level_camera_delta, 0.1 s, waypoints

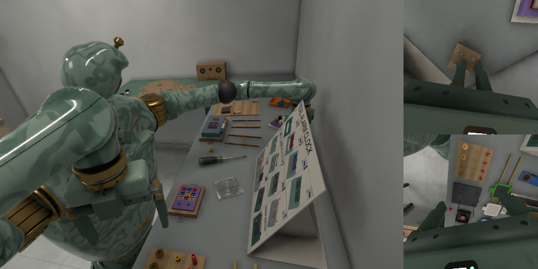R -166 322 253, -1 100 1, 98 1 21, 110. L 332 547 808, -1 100 2, 88 0 47, 20. Base. Camera 1404, -6 51 86, 99 12 0

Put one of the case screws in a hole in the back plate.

R500500500500499500500 L500502502500500500500 B500500500
